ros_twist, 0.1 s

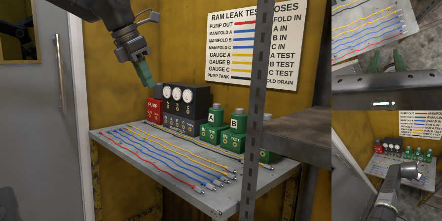R 498 -32 299, 41 -10 -91, -25 -97 0, 29. Base. Camera 133 -584 376, 59 77 -23, 79 -61 0

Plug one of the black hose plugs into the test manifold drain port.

twist: {linear: {x: 0.004, y: -0.108, z: -0.009}, angular: {x: -0.06, y: -0.19, z: -0.15}}
gripper: {position: 0.025}
cmd_vel: {linear: {x: 0.000, y: 0.000}, angular: {z: 0.00}}
